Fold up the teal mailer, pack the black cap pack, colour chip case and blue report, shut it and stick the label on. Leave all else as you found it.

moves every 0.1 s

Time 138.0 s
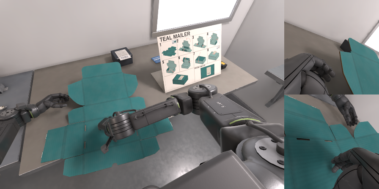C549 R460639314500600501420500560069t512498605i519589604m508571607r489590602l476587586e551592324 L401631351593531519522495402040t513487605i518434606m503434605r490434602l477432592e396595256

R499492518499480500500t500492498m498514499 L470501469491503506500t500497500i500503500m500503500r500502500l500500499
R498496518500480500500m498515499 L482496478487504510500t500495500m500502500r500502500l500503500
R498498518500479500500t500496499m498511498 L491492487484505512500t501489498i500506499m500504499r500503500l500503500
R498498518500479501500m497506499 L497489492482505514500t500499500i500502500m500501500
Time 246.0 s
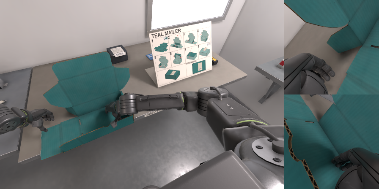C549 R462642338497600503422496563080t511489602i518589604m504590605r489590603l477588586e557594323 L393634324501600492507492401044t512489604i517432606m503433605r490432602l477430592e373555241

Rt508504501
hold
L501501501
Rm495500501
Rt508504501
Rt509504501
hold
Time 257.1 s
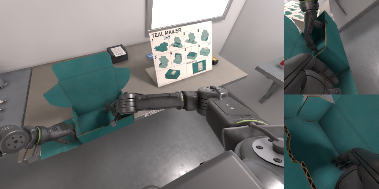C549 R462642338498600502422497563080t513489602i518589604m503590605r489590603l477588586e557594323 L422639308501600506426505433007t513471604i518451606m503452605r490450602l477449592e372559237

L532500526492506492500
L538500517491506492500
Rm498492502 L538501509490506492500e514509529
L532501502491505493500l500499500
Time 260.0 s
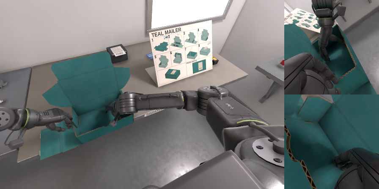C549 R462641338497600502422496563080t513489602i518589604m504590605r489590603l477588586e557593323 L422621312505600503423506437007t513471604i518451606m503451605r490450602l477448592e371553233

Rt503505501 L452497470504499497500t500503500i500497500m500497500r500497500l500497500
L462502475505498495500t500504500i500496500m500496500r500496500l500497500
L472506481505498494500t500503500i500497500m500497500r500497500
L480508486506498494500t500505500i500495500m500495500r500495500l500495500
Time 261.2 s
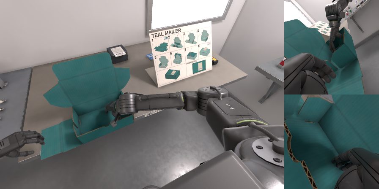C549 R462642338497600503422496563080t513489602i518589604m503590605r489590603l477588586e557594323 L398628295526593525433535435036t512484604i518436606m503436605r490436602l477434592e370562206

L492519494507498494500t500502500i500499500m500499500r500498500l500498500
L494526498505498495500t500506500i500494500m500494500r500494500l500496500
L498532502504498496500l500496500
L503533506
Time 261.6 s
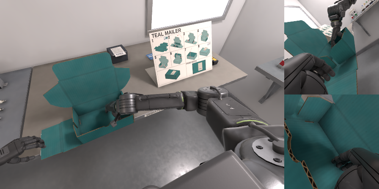C549 R462642338498600503422496563080t513489602i518589604m503590605r489590603l477588586e557594323 L396634294531590531436544437043t512488604i518432606m503433605r489432602l477431592e371567207

L508528509
L511513509e503516506
L512497509e502508499
Rm499493501 L510482506
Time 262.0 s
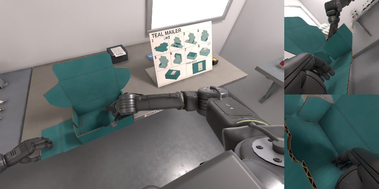C549 R462642338497600503422496563080t513489602i518589604m503590605r489590603l477588586e557594323 L399642297532589533438546437048t512491604i518430606m503430605r489430602l477428592e372574208

L509472505
L509463505e499490490
Rm499493502 L513458507
L518455509
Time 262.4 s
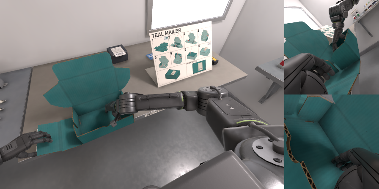C549 R462642338498600502422497563080t513489602i518589604m503590604r489590603l477588586e557594323 L402633298532589533438546436050t512493604i518430606m503430605r489430602l477428592e372570205

L523453512t501498501
L529455514
L534458517
L539463520t501497500
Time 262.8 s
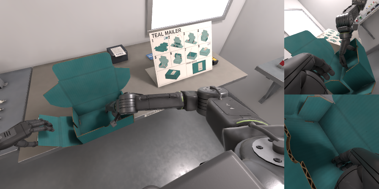C549 R462642338498600502422497563080t513489602i518589604m503590605r489590603l477588586e557594323 L409617302531589533438545436050t512493605i518430606m503430605r489430602l477428592e371567206

Rm499493503 L537468520t501499500i500498500m500498500r500498500l500498500
L513472512500501499500
L484476502501502498500t500502500i500496500m500496500r500496500
L461488490502502498500t500503500i500496500m500496500r500496500l500499500
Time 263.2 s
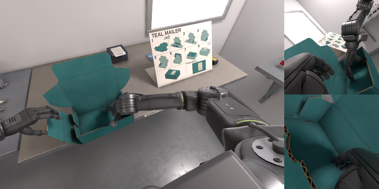C549 R462642338497600503422496563080t513489602i518589604m504590605r489590603l477588586e557594323 L417604307532589532437546437053t513493605i518428606m503428605r489428602l477426592e370565209

L453503483502502498500t500504500l500499500
L452515479502501498500t500506500i500496500m500496500r500496500l500496499
L454520478501501498500t500504500l500496499
L458523479501501498500t500506500i500495500m500495500r500495500l499494498
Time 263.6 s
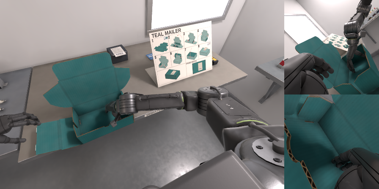C549 R462642338497600503422496563080t513489602i518589604m503590606r489590603l477588586e557594323 L401607301535587534437549440063t513498605i518423606m503423605r489423602l477423591e371564202

L462527480501501499500r500496500
L468531483t500505500i500494500m500494500r500494500l499495498
L473534485500500500500
L477536487500500500500t500505499i500495499m500494500r500494500l500496498e500506504
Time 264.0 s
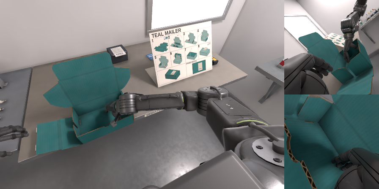C549 R462642338497600503422496563080t513489602i518589604m503590606r489590603l477588586e557594323 L389616295537586535437551441073t513504605i518417606m503418605r489418602l476418589e372566200

Rm499493501 L479537489
L481540490500500500500t500505499i500495499m500495500r500495500l500496498
L485543491t500502500i500498500m500498500r500498500l500498499
L495544496500500500500t500503499i500497499m500497499r500497500l500498499
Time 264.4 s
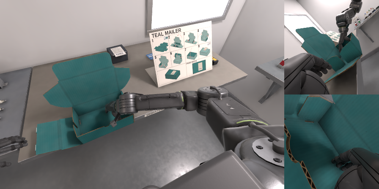C549 R462642338498600502422497563080t513489602i518589604m503590605r489590603l477588586e557594323 L381631290538586535438552441081t513509604i518411604m503412605r489411602l476413587e372570203

L505541501m500498500e506529508
L508529503i500499500l500499499
hold
hold
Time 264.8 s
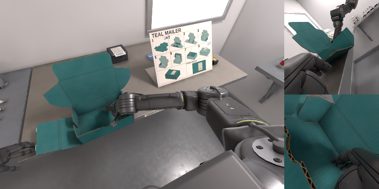C549 R462642338498600502422497563080t513489602i518589604m503590605r489590603l477588586e557594323 L383642290538586535438552441081t513511603i518412605m503410605r489409602l477414587e374578206

hold
Rm499492503
hold
hold
hold
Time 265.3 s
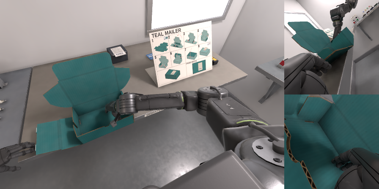C549 R462642338497600503422496563080t513489602i518589604m503590605r489590603l477588586e557594323 L383642290538586535438552441081t513511603i518411604m503410605r489409602l477415587e373578206

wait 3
L511496506
L520490511e501501496
L524478515500502500500e500499497
L521467515500504500500t500499501i500501501m500501500r500501500e499495497
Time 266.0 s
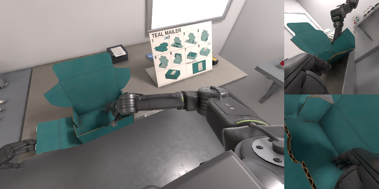C549 R462642338497600503422496563080t513489602i518589604m503590605r489590603l477588586e558594323 L386640292537586535438552441081t513511603i518411604m502412606r489409602l477414587e374577205

L524463519499507501500m501499499
Rm501494501 L527463522498508502500t500497501i500502501m502500499r500504500l499500500
L531468526498509502500l499500500
Rm502494501 L532471527498509502500t500497501i500502500m501503500r500502500l500502501
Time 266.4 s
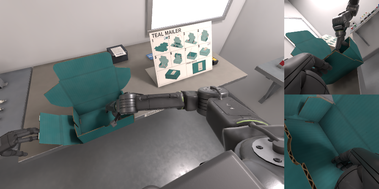C549 R463642338498600503423496563080t513490602i518589604m502589605r489590603l477588586e558594324 L394627298540586532433551446081t513509604i518414605m503413605r489412602l476415587e373575207

L534475527499509502500t500495501r500503500
L536479527499509502500t500485503i500507502m499505501r500505500l500502501
L537485527499508502500t500473502i500513502m499508500
L537490526498507502500t501472500i499515502m500508500
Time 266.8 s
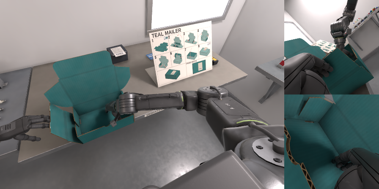C549 R463642338498600502423497563080t513490602i518589604m503589605r489590603l477588586e557594323 L406619307541587527427549452067t513500606i518418606m504422606r489417602l477418589e373577216

Rm501494502 L538496524498505503500t501475497i500514500m500502499e502503529
L536500521498503504500t501489497i500506499m500502500e503503527
L533503517498502504500t499514499i501499498m500505500r500511500l500509502e503502523
L533507516497501505500t499517500i500498498m500505500r500511500l500510502
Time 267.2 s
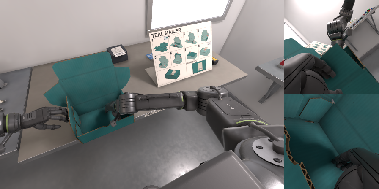C549 R462642338498600502423497563080t514489602i518589604m503589605r489590603l477588586e557594323 L418617314539589522422545456030t514473604i517434607m503427605r489419603l477419589e374579225

Rm501494503 L531511515496500507500t499520500i500493499m500498500r500508499l500503501
L530515514494500510500t500506499i500499499m500501500r500505499l500503500
Rm502495503 L527518514493500514500t500507500i500491500m500495500r500497500l499494498
Rm502495502 L523520513493500517500t500502500m500498500r500497500l499496499
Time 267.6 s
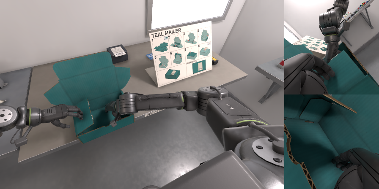C549 R462642338498600503423496563080t513490602i518589604m503589606r489590603l477588586e557594323 L428621319531594517418535454048t513492604i517432605m503429605r489430602l478430593e376579235

L514519511495500520500t500507500i500487500m500490500r500491500l499492497
L506518508498500520500t500502500i500498500m500494501r500498500l500496499
L500516506501499519500t500502500i501500500m500494501r500498500l500497499
L497516505503499517500t500497500i500503500m500502500r500503500l499500500e501491510
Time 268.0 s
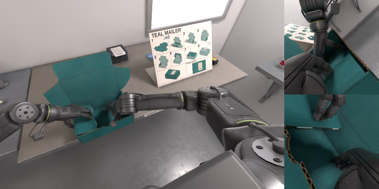C549 R462642338497600503423496564080t514490602i518589604m504589606r489590603l477588586e557594323 L432628322509599512413513453062t513497605i518422605m503422605r489424602l477425592e377577242

L496513503504499513500i500504500m500504500l500501500
L495511502505500510500t500495500i499506500r500505500l500504500
Rm501495501 L495509502505500507500t500499500i499501500m499500500
L494509501505500506500t500493500i499504501m500501500
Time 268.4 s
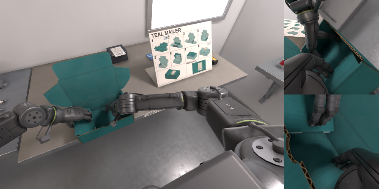C549 R462642338497600503423496564080t514490602i518589604m504589606r489590603l477588586e557594323 L431632323494598517412503453056t513493605i518425605m503425605r489428602l477427592e377575243

Rt501504501 L494509502506500505500
L494508501506500505500t500493500i500506501m500503500r500502500l500501500
L495507502507500504500t500495500i500507500m500503500r500503500l500502500
L495506501507500503500t500496500m500503500r500503500l500503500
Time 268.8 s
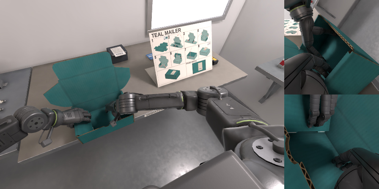C549 R462642338498600502423497564080t514490602i518589604m504589605r489590603l477588586e557594323 L428635324487596525412501453047t513486605i518427606m503426605r489431602l477429591e377576242

L495506501507499503500t500496500i499507500m500503500r500503500l500503500
L494505501507499503500t500496499i499507499m500504499r500503500l500503500
L493505501508499504500t500496499i499507499r500504500l500503500
L494504502509500504500t500496499i500507499m500504500r500504500l500504500
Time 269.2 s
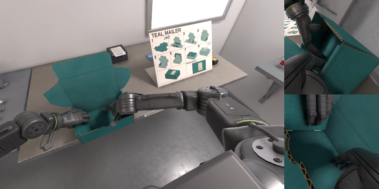C549 R462642338498600502423497564080t514490602i518589604m504589605r489590603l477588586e557594323 L426636325484593533412502452038t513482604i518431605m503430605r489434602l477433591e376577239

Rm501496502 L494503501509500505500i500506500r500504500l500504500
L494502502509500506500t500497500i500506500m500503500
L494501500510503510500t500497500i500506500m500503500r500503500l500502500
Rt501504501 L496500500510505513500t500496500i500507500m500503500r500503500l500502500
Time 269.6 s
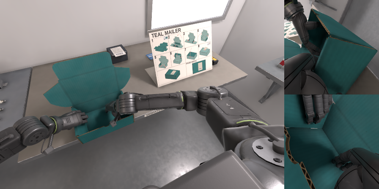C549 R462642338498600502423497564080t514490602i518589604m503590605r489590603l477588586e557594323 L425637326479588542412501453032t513479604i518434605m503433605r490437602l477436591e376579236

L497499499507505511500t500495499i500507499m500503500r500503500l500503500
Lt500494499i499509499m500504500r500502500
Rm500495502 Lt500494498i499511498r500502500l500502500
Rt500504501 Lt501494498i499511498m500504499r500502500l500502500
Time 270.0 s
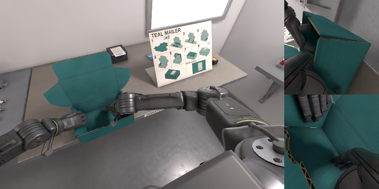C549 R462642338498600502423497564080t514490603i518589604m504590605r489590603l477588586e557594323 L424637325472582550410495457024t513472603i518435605m503437605r489440602l477439591e375580235

Lt501494498i499512498m500504499l500502500
Lt501494498i499512498m500505499r500503499
Lt500493498i500513498
Lt500492498i500514498
Lt501491497m500505499l500501500
Lt501490497i499515498
Lt501489496i499515497
Lt501488496i499516497m501506499
Lt501487495i499517496r500502500
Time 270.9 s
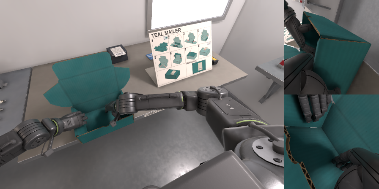C549 R462642338498600502423497564080t514490603i518589604m503590605r489590603l477588586e557594323 L424636326472582550410495457020t513470602i518436606m503438605r489442602l477442591e375580235

Lt501485494i499519496m500508498l500502500
Lt501484493r500503500
Rt500504500 Lt502483492i500520495
Lt502482492m501508498r501504499
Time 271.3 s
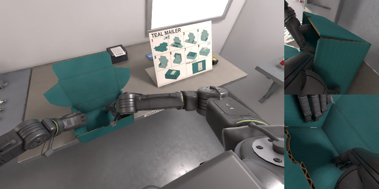C549 R462642338498600502423497564080t514490602i518589604m503590605r489590603l477588586e557594323 L424636326472582550410495457019t513469602i518437606m503439605r489442602l477444591e375580235

Lt502481491i500521494
Rm501495501 Lt502480490i499521494m501509497r501504499
Rt499504501
Lt502478489i499522494r500504499
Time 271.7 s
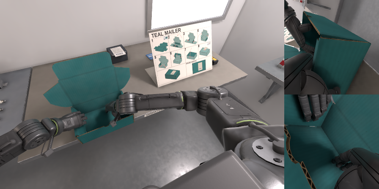C549 R462642338498600502423497564080t514490602i518589604m503590605r489590603l477588586e557594323 L424636326472582550410495457016t514468602i518439605m504441605r490443602l477444591e376580235

Lt502477489i499522494m500509498r500504499l500501500
Lt503476488i499521494m500509498
Lt502477489l500502500
L500500501t501484493i499513496m500505499l500502500
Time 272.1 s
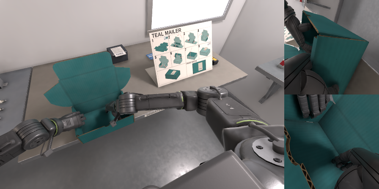C549 R462642338498600502423497564080t513489602i518589604m503589605r489590603l477588586e557594323 L423637325472582550410495457005t513464601i518447604m504447604r490446601l477445591e376579235

Lt500494498i499506499m500501500l500503500
Rm502496502 Lt500497499i499504499m500500501r500500501
Lt500499500i499503500
Lt500501501i500501500m500499500
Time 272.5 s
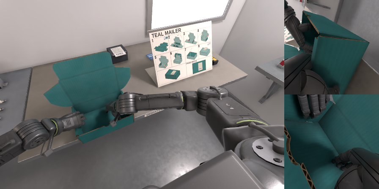C549 R462642338498600502423497564080t513490602i518589604m503590605r489590603l477588586e557594323 L423637326472582550410495457007t513466602i518447605m504446605r490446602l477448591e376579235

Lt500503501
Lt499502501l499502500
hold
Lt500501501m500500501
Rm502496503 Lt500502501
hold
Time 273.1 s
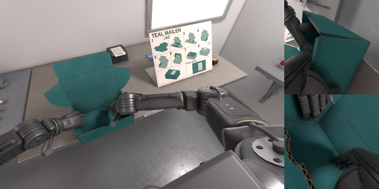C549 R462642338498600502423497564080t513490602i518589604m503590605r489590603l477588586e557594323 L424637326472582550410495457011t513470604i518447605m504445605r490446602l476449591e376579235

Lt500506500i500499500r500499500l500496500
Lt500505501i500498501l500494500
hold
Rm502496501 Li500499500
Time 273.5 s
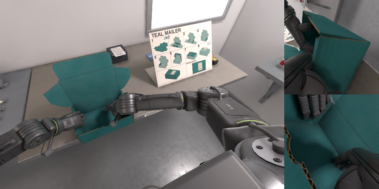C549 R462642338497600503423496564080t513490602i518589604m503590606r489590603l477588586e557594323 L424636326472582550410495457017t513475605i518445606m504445605r490445602l476444591e376579235

Lt500501500
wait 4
Rt499504501
hold
hold
Rm501496501
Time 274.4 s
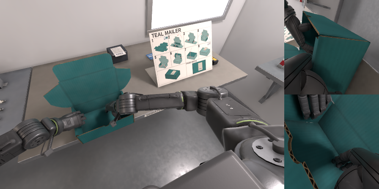C549 R462642338498600503423497564080t513490602i518589604m503589605r489590603l477588586e557594323 L424637326472582550410495457018t512476605i518445605m504445605r490445602l476444591e376579235

hold
hold
hold
hold
Rt499505501
hold
hold
Rm502496502
Rt498505501
hold
hold
hold
hold
hold
hold
hold
hold
Rm502497502
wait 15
Rt497505500
hold
hold
hold
Rm502496501
hold
hold
